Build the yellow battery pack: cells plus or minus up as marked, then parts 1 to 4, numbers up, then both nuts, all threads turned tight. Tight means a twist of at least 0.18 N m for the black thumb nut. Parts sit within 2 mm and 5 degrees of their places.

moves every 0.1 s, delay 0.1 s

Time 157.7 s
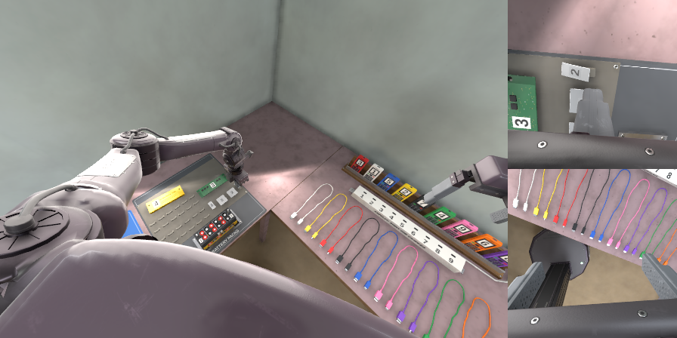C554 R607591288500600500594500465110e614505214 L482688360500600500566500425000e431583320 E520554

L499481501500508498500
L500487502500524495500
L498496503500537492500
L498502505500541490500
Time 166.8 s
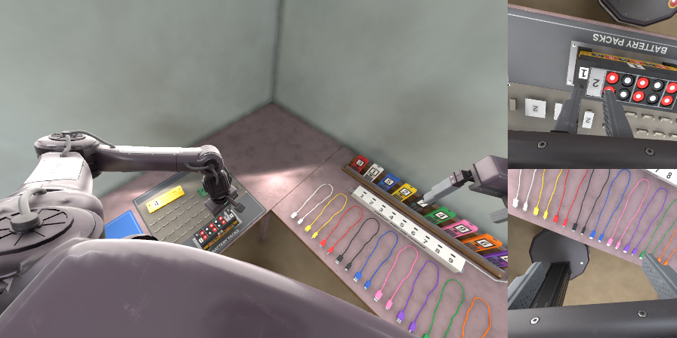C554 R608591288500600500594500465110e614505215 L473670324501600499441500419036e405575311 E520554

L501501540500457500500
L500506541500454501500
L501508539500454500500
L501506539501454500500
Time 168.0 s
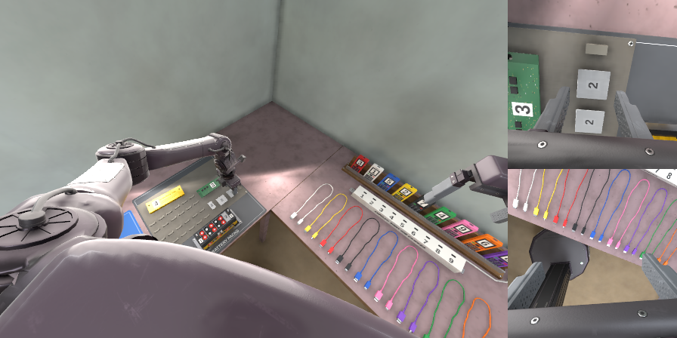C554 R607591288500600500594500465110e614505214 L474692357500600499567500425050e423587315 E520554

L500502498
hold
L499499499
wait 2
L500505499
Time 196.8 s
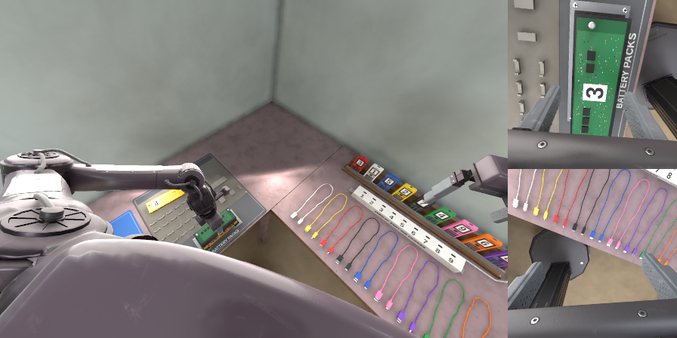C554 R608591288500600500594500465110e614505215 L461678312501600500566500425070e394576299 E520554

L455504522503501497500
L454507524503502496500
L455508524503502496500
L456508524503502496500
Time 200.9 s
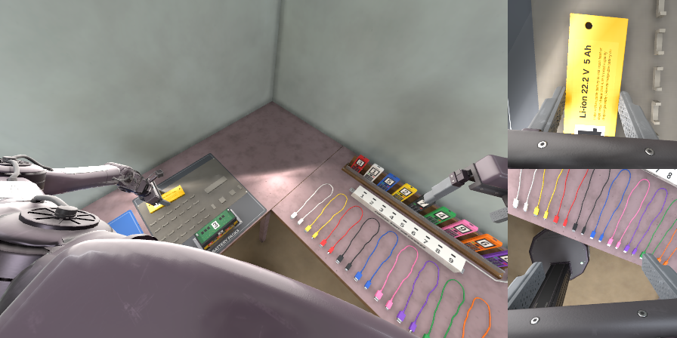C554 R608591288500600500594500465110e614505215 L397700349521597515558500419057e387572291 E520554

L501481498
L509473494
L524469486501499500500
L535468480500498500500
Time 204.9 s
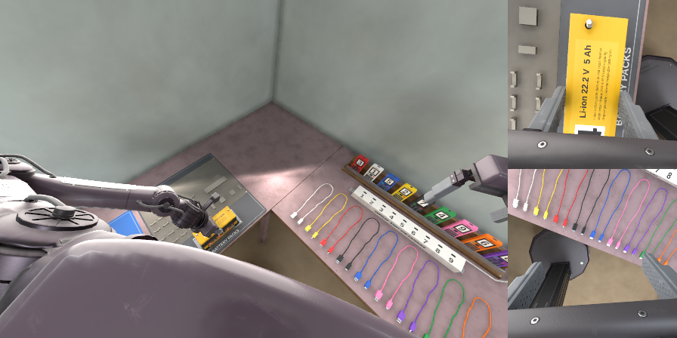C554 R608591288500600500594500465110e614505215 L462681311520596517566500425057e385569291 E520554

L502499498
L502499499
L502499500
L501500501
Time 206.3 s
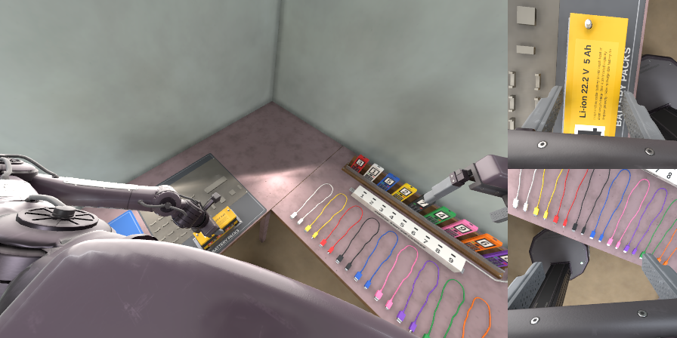C554 R608591288500600500594500465110e614505215 L462681311520597517566500425067e386570291 E520554

L497490496499495500500
L493483492497489501500
L483483480495478502500
L474488468493468502500
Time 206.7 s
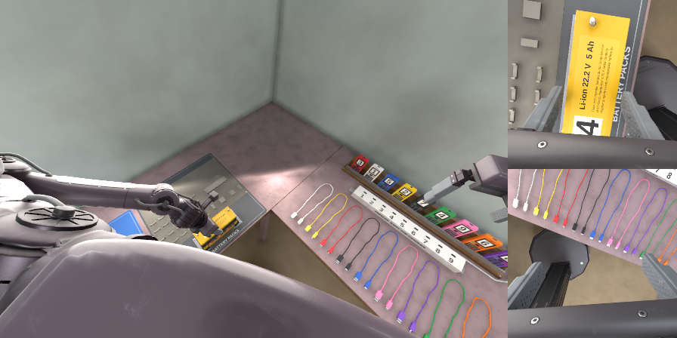C554 R608591288500600500594500465110e614504215 L461678309518597516573498431065e384567290 E520554

L469490463492463502500
L467490462491462502500
L467491462491462502500
L469493463491462502500
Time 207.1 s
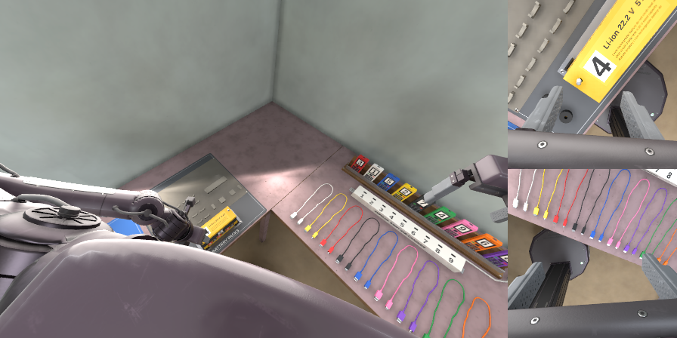C554 R608591288500600500594500465110e614505215 L448673295507599511598496478065e380557285 E520554

L473503467492463502500
L477515473494466502500
L486527484497474501500
L495536494499483500500
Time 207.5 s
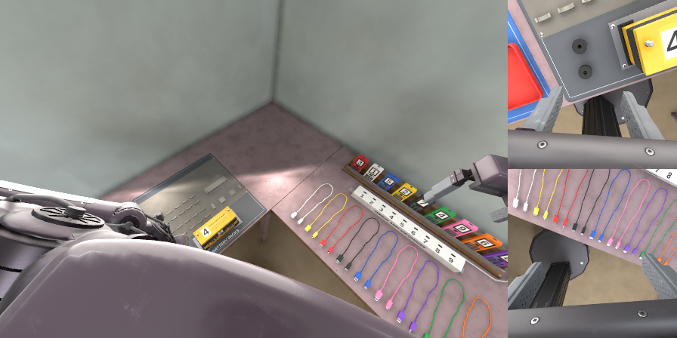C554 R608591289500600500594500465110e614505215 L436674281500600501594499534065e378551282 E520554

L500538498500487500500
L501535499500489500500
L500525500500492500500
L500515499500495500500
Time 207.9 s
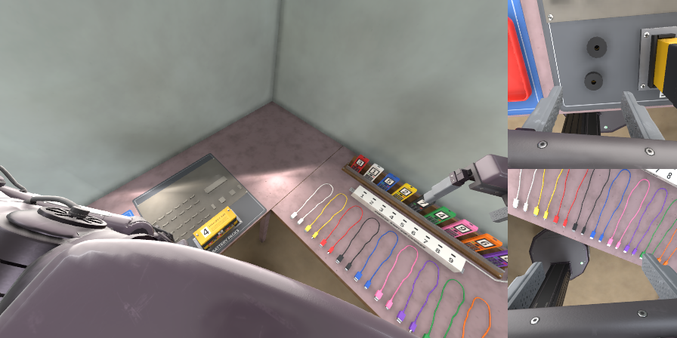C554 R608591289500600500594500465110e614504215 L435690279500600500584500555065e381564284 E520554

L500507499
L500502499500499500500
hold
hold
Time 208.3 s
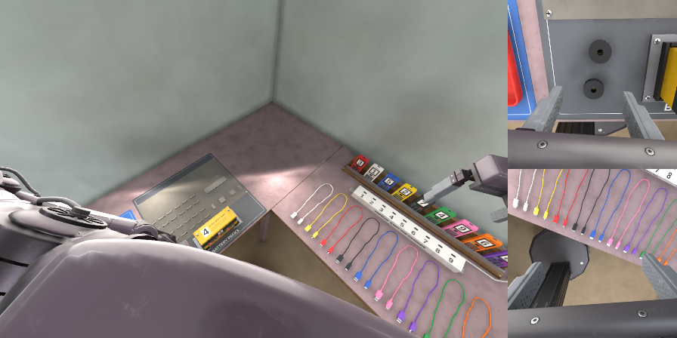C554 R608591288500600500594500465110e614505215 L435695279500600500581500559065e382567285 E520554

L500506500501500500493
L500512501
L500512500
L499510500
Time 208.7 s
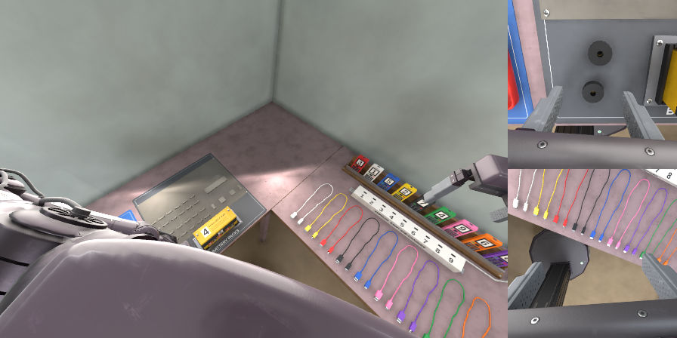C554 R608591289500600500594500465110e614505215 L435697280500600500581500559065e383570285 E520554

L500506500500500500493e504505504
hold
L500500500500500500493
hold
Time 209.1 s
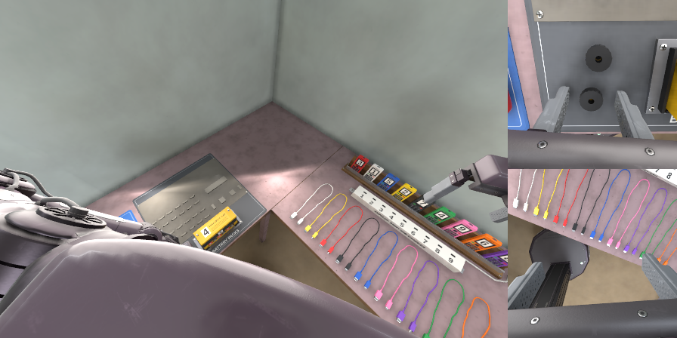C554 R608591288500600500594500465110e614505215 L435701280500600500581500559045e384572286 E520554

L500499498500500500493
hold
hold
hold
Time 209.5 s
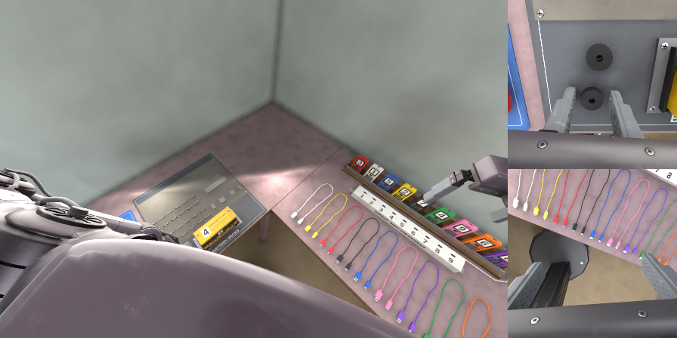C554 R608591288500600500594500465110e614505215 L435700280500600500581500559037e384572286 E520554

L499500500500501500493
hold
L500500499500500500493
L500499499
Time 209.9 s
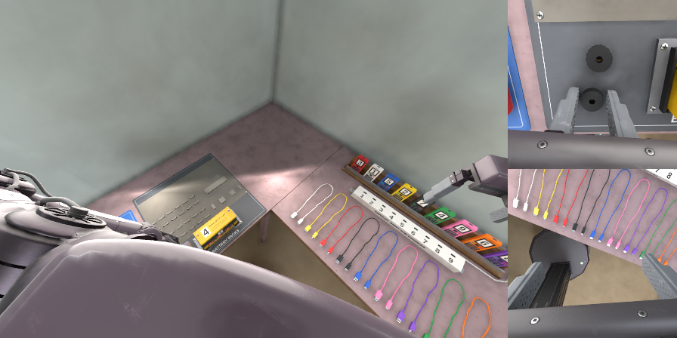C554 R608591288500600500594500465110e614505215 L435701280500600500581500559025e384572286 E520554

L500499499500500500493
hold
L500495499500501500500
L500486499500504500500
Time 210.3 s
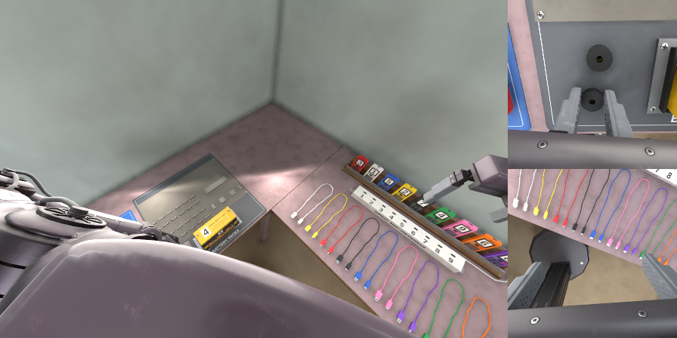C554 R608591288500600500594500465110e614505215 L435700280500600500581500558025e384572286 E520554

L500473500501508500500
L500462500500512500500
L503459506500515500500
L509462517500516500500
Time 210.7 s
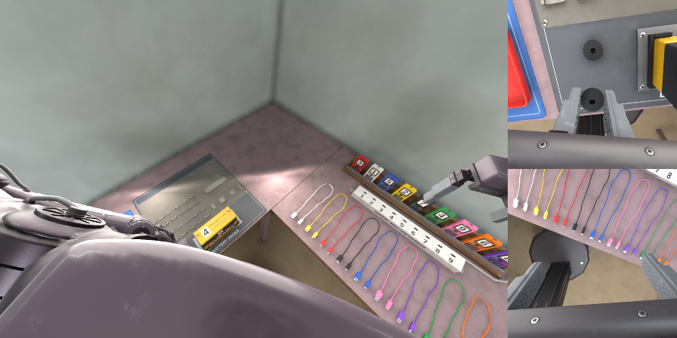C554 R608591288500600500594500465110e614505215 L435687281500600500589500546025e381563285 E520554

L513468526500517500500
L516476533500517500500
L517485535500516500500
L516493532500514500500
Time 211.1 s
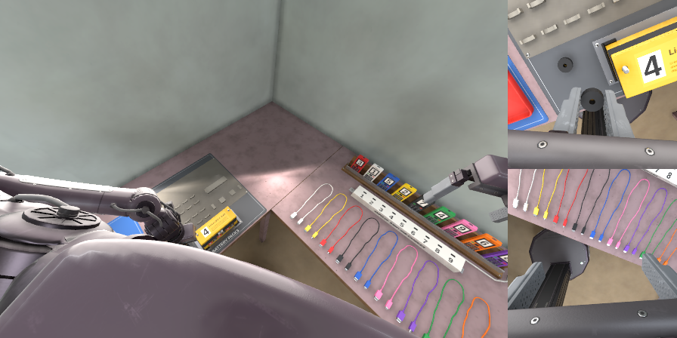C554 R608591289500600500594500465110e614505215 L441674293501600500598499522025e380557285 E520554

L513498525500510500500
L509500517500507500500
L505500509
L501500502500501500500
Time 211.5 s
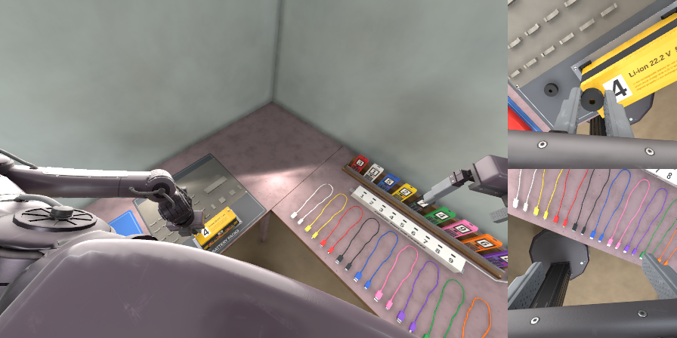C554 R608591288500600500594500465110e614505215 L446674303501600500600499507025e383563289 E520554

hold
L500499499
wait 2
L500500498500497500500
L500501497500492500500
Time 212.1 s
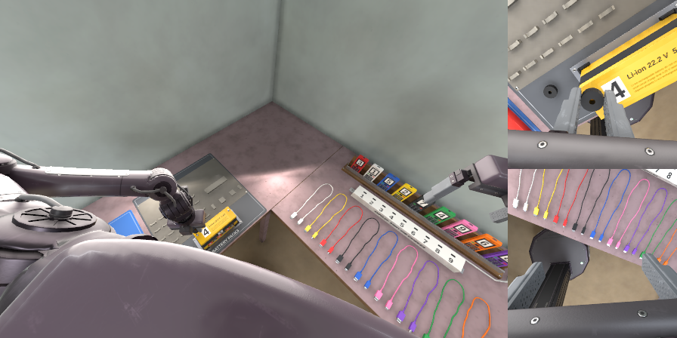C554 R608591288500600500594500465110e614505215 L446674304500600500600500507025e384564290 E520554

L500501495501488500500
L500501495501485500500
L500500495500484500500
L501500495500485500500
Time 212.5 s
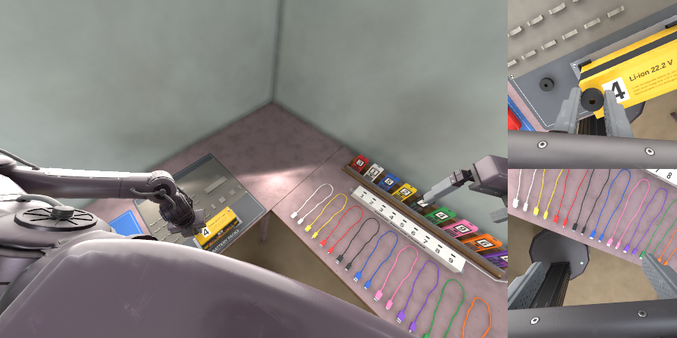C554 R608591288500600500594500465110e614505215 L446674302500600500596500527025e383564289 E520554

L501501495500489500500
L500501497500493500500
L500502498500496500500
L500505499
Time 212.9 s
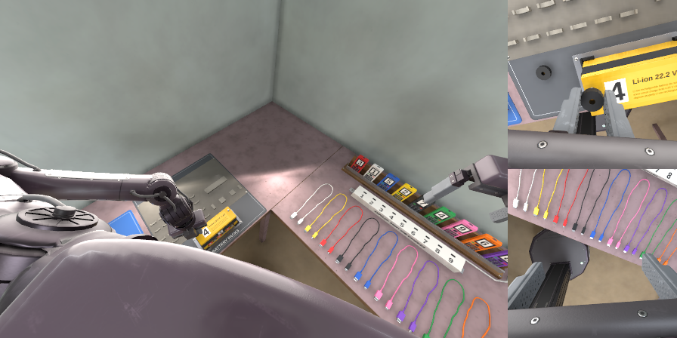C554 R608591288500600500594500465110e614505215 L447675301500600500591500541025e383564289 E520554

L499506499
L500505499
L500503499
hold
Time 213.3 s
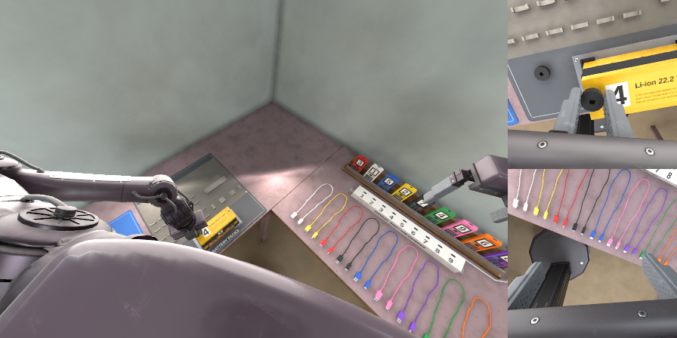C554 R608591288500600500594500465110e614505215 L447677301500600500591500542025e384566290 E520554

hold
hold
L500501499
L500502499500501500500
L500501499500511500500
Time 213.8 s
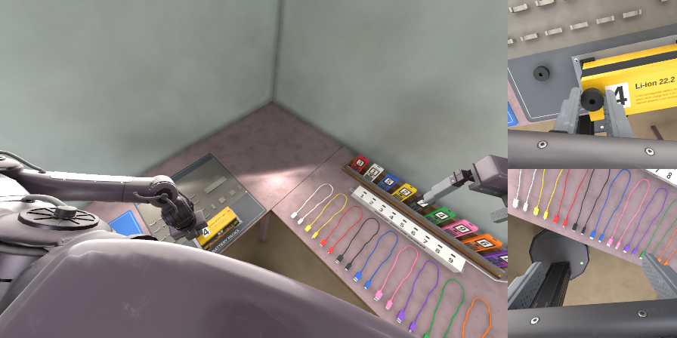C554 R608591288500600500594500465110e614505215 L447678301500600500591500542025e384566290 E520554

L500500499500523500500
L500500499500538500500
L500500499500550500500
L499500499500555500500e502498504
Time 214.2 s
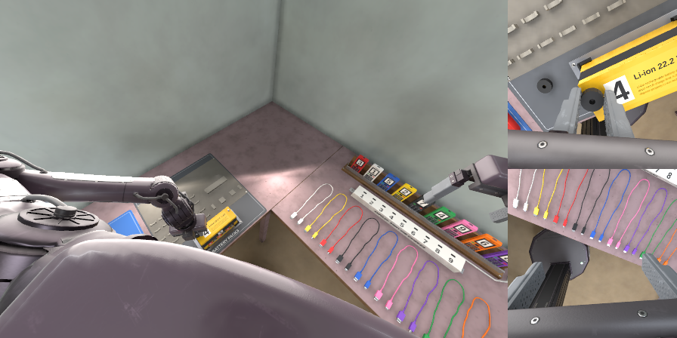C554 R608591288500600500594500465110e614505215 L447678301500600500600500508025e384566290 E520554

L499500499500557500500
L499500499500557500500
L499500499500557500500
L499500499500556500500
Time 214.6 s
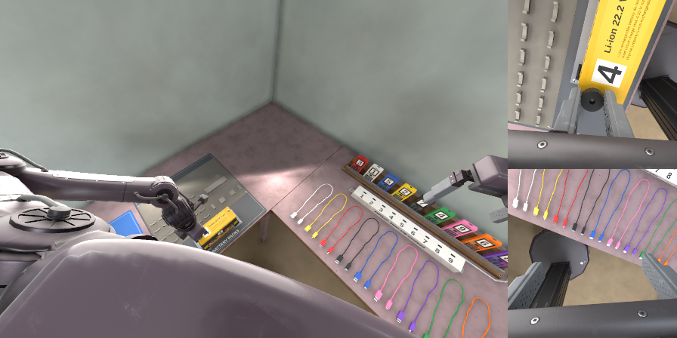C554 R608591288500600500594500465110e614505215 L447678301500600500572500430025e384566291 E520554

L499500499500556500500
L498500499500557500500
L498500500500557500500
L499500500500556500500
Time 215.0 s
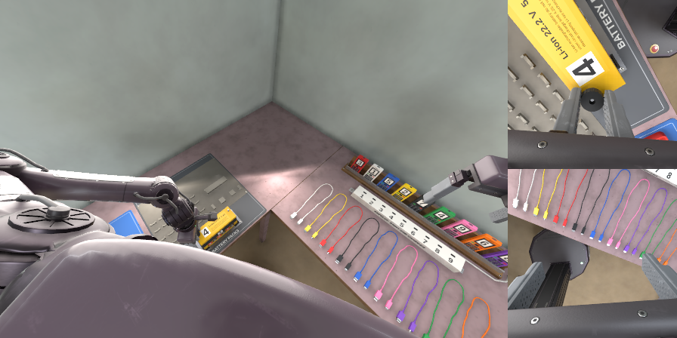C554 R608591288500600500594500465110e614505215 L447678301500600500493500400025e384566291 E520554

L499500500500556500500
L499499500500557500500
L499499500500557500500
L500499500501557500500
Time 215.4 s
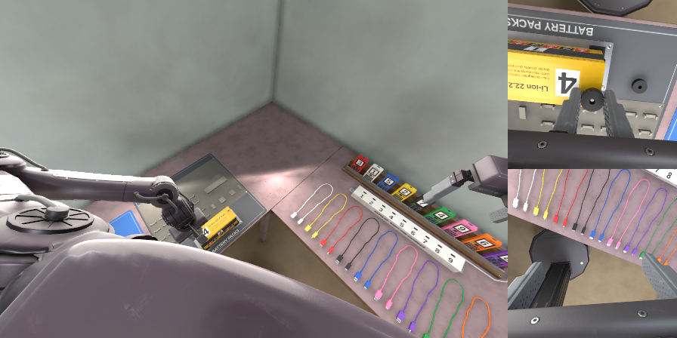C554 R608591288500600500594500465110e614505215 L447678301500600500414500449025e385565291 E520554

L500499500501556500500e503499504
L500499500500556500500
L500499500500557500500
L500499500500557500500
